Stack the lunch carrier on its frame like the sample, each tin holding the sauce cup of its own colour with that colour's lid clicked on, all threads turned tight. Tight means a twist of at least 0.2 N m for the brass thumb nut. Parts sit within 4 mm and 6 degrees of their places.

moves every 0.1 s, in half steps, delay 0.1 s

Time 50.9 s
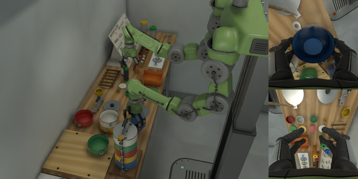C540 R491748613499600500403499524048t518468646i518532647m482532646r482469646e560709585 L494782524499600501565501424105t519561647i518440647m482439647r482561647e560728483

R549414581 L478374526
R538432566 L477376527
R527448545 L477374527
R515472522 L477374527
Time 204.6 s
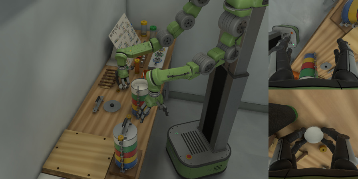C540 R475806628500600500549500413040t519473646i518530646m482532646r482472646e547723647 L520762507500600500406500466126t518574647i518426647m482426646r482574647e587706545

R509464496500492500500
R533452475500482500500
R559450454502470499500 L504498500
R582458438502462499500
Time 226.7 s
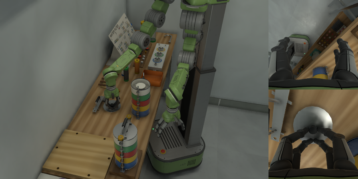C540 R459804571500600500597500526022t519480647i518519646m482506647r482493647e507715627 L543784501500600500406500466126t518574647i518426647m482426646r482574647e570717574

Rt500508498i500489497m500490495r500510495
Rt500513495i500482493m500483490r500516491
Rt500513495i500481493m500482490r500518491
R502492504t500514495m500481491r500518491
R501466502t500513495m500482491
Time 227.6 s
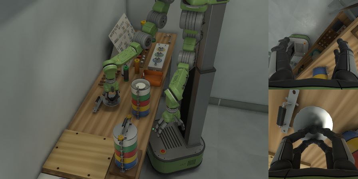C540 R460784571500600499596501526018t519483646i518517646m482505646r482494646e510716631 L543784501500600500406500466126t518574647i518426647m482426646r482574647e570717574

R522368495502496499500
R530372494502494499500
R540376492502494499500
R554382489502494499500
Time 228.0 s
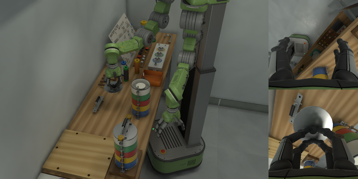C540 R466757570499600499595501530018t519483646i518517646m482505646r482494646e513709631 L543784501500600500406500466126t518574647i518426647m482426646r482574647e570717573

R572392485502492499500
R592414481501494497500
R609438476501496497500
R621462474
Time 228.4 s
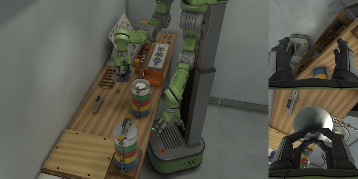C540 R485738565500600499594501534018t519483646i518517646m482505646r482494646e521701629 L543784501500600500406500466126t518574647i518426647m482426646r482574647e570717573

R621482474502498499500
R597494479
R570498486
R536500494
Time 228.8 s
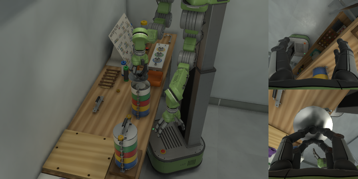C540 R506736560499600500594501534018t519483646i518517646m482505646r482494646e530701628 L543784501500600500406500466126t518574647i518426647m482426646r482574647e570717573

R513500499
hold
R502498504
R502502504
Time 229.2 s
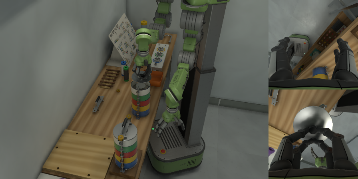C540 R507736560500600500594500534018t519483646i518517646m482505646r482494646e531701628 L543784501500600500406500466126t518574647i518426647m482426646r482574647e570717573

R500520504
R498540505e500524506
R498548505e502522510
R499544503e502520510
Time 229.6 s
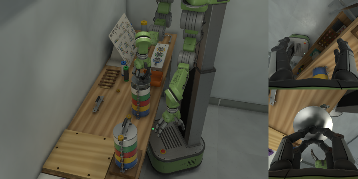C540 R507744560500600500594500534018t519483646i518517646m482505646r482494646e531705630 L543784501500600500406500466126t518574647i518426647m482426646r482574647e570718573

R501534502
R502524504
R503512503
hold
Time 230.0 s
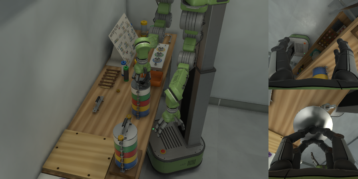C540 R507749560500600500594500534018t519483646i518517646m482505646r482494646e531708630 L543784501500600500406500466126t518574647i518426647m482426646r482574647e570718573

hold
hold
Rt500507498i500490497m500491496r500509496 L483498511t500494500i500505500m500506500r500494500
Rt500499500i500499500m500499500r500501500 L461498521t500489500i500511500m500512500r500489500
Ri500501500m500501500r500499500 L438498532500502500500t500489500i500511500m500512500r500489500
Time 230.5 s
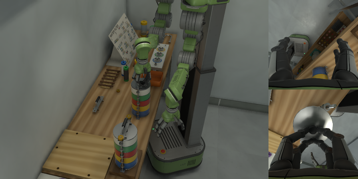C540 R507749560500600500594500534019t519482646i518517646m482505646r482494646e531708630 L541784502500600500406500466124t518570647i518430647m482430647r482570647e570718574

R502494504t500499500i500502500m500501500r500499500 L423498538500504500500t500491499i500510499m500511499r500489499
R501470502t500499500i500502500m500502500r500498500 L415498542500506500500t500494500i500510500m500511500r500489500
R498448505t500498500i500503500m500502500e497456499 L414498542501510502500t500495500i500511500m500512500r500489500e486512493
R488440518t500492500i500508500m500513500r500487500e496448510 L414498544501514502500t500494500i500512500m500513500r500488500e491512495
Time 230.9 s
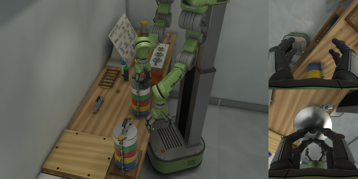C540 R507745560500600500594500534023t519480647i518519646m482507646r482491646e531703630 L524784510501600500405501470098t518558647i518444647m482446646r482555647e567720573

R475450539t500488500i500512500m500522500r500480500 L414498544499518503500t500493500i500511500m500512500r500488500
R454482567t500491500i500509500 L413498547501522502500t500492500i500511500m500512500r500488500
R436520591t500497500i500504500 L413498547501526502500t500492500i500512500m500512500r500488500
R430542598t500501500 L414498549501528502500t500491500i500512500m500511500r500488500
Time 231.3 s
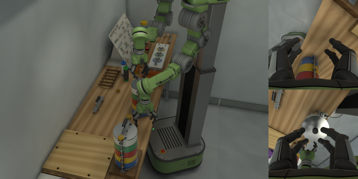C540 R499739570500600500594500534045t519469647i518530646m482527647r482473646e529701640 L505784519501600500401501484075t518549647i518458647m482461647r482541647e561720570

R429550596i500499500 L417498550501530502500t500491500i500510500m500505500r500495500
R432556593r500499500 L419498551501530502500t500491500i500505500m500504500r500495500
R434560592 L422498552501528502500t500489500i500503500
R436560591 L423498556501526502500t500498499i500505499m500506499r500494499
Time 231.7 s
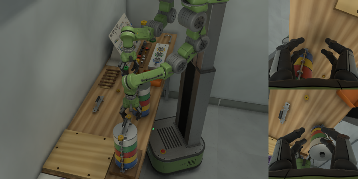C540 R483750591500600499594500534043t519470647i518530646m482529646r482471646e528709652 L486784530501600500400501506053t518538647i518468647m482468647r482532647e552720568

R436562591 L425496559501522502500t500495499i500511498m500511498r500489498
R436564591 L426498563501516502500t500496500i500501500m500499500r500500501
R435564590 L430498566501512502500t500495500i500502500m500502500r500498500
R435564590e491520525 L431498568501510502500t500498500i500495501m500495501r500505501
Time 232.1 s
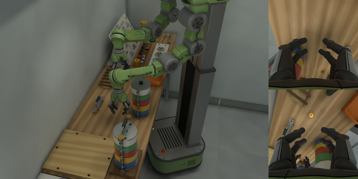C540 R469764611501600500594499534043t519470647i518529646m482529646r482471646e528716660 L469784543501600500402501521041t518531646i518474646m482474646r482526647e540718569

R437562589e487512521 L433498569
R437564589e482514518 L434496571501502502500e446482516
R439558584 L436496570
R452546567 L436498570
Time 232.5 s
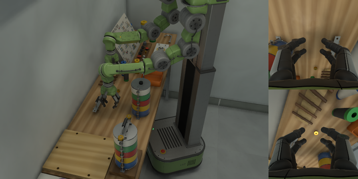C540 R455778630501600500594499534043t519470647i518529646m482529646r482471646e523719664 L454784558501600500403501525043t518530646i518471647m482471646r482529647e528715572

R468532548 L436498570
R482516525 L439496566
L445496562
L459498547
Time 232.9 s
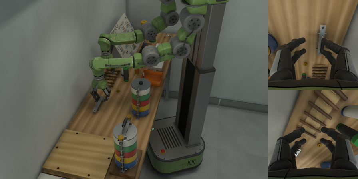C540 R448785639500600500594500534043t519470647i518529646m482529646r482471646e521720665 L440784573501600500403501525043t518530646i518471647m482471646r482530647e515710577

L474498532
L489498515
hold
hold
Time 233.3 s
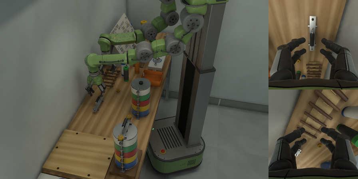C540 R448784639500600500594500534043t519470647i518529646m482529646r482471646e521720665 L435784579501600500403501525043t518530646i518471647m482471646r482530647e511707579

hold
hold
hold
R502500499 L503498497
hold
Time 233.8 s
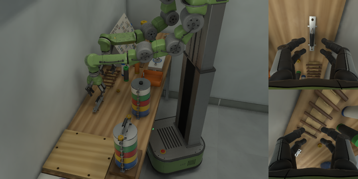C540 R448784639500600500594500534043t519470647i518529646m482529646r482471646e521720665 L435784579500600500403500525043t518530646i518471647m482471646r482530647e511708579

R504498498
hold
hold
L508524499t500495500i500505500m500505500r500494500
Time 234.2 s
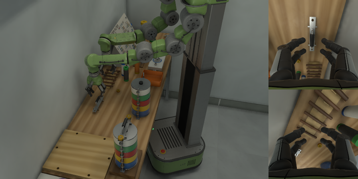C540 R448784638500600500594500534043t519470647i518529646m482529646r482471646e521720665 L435784579500600500403500525043t518530646i518471647m482471646r482530647e511708579

L513546499500502500500
L511548500t500495500i500505500m500505500r500494500
L504536498t500495500i500505500m500505500r500494500
L504522498t500496500i500505500m500505500r500494500
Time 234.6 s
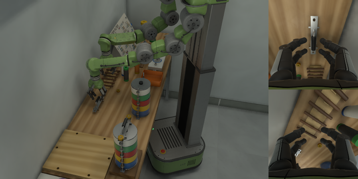C540 R448784638500600500594500534043t519470647i518529646m482529646r482471646e521720665 L436793579501600500403501526033t518524646i518476647m482476646r482524647e511710579

Lt500496500i500505500m500505500r500494500
L503498501t500496500i500505500m500505500r500494500
Lt500496500i500505500m500505500r500494500
Lt500496500i500505500m500505500r500494500
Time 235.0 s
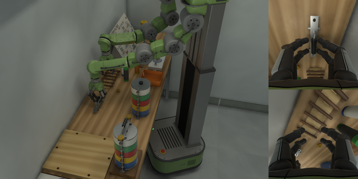C540 R448784638500600500594500534043t519470647i518529646m482529646r482471646e521720665 L436795579500600500403500526021t518519646i518482647m482482646r482517647e511710579

Lt500496500i500505500m500505500r500494499
Lt500496500i500505500m500505500r500498499
Lt500495500i500501500m500500499
Lt500496498i500507497m500507497r500491496
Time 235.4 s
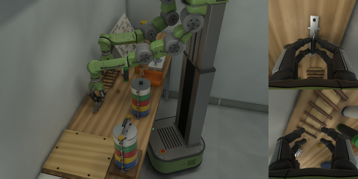C540 R448784638500600500594500534043t519470647i518529646m482529646r482471646e521720665 L436795579500600500403500526013t518515647i518486647m482485647r482514647e511710579

Lt500491496i500515493m500515494r500482493
Lt500488494i500522490m500521491r500478490
Li500520491
Lr500480491
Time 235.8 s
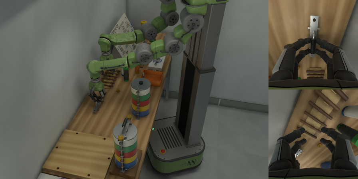C540 R448784638500600500594500534043t519470647i518529646m482529646r482471646e521720665 L436795579500600500403500526010t518513646i518487646m482486646r482512646e511710579

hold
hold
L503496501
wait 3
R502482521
